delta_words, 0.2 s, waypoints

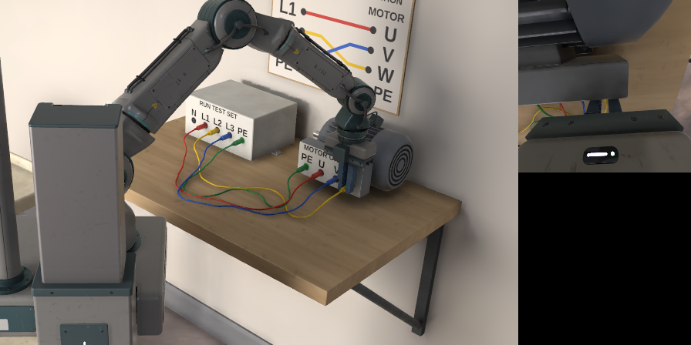R 245 808 1603, 1 100 0, 75 0 -66, 11. Base. Camera 863, 2 44 90, 100 -5 0

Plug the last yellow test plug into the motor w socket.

R right 8 away 8 tipaway 1 close 11 B500500500
